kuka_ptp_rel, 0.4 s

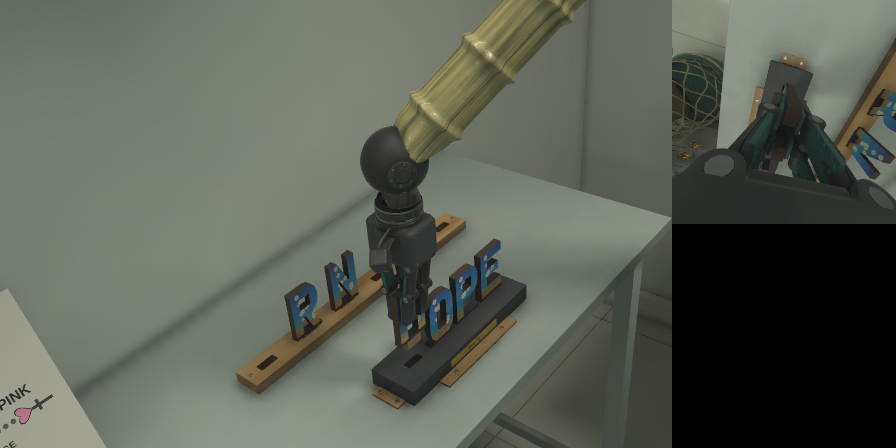R joints 148 -9 19 98 -4 -48 143, 726 28 998, 0 0 -100, 87 -49 0, 11. Torso joints 561. Camera 532 886 1704, 26 -80 -54, -96 -24 -12

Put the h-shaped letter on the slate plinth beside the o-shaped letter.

PTP_REL {A1 -1.60, A2 -0.72, A3 -0.59, A4 0.75, A5 0.27, A6 2.51, A7 -0.25}
GRIP(0.0)
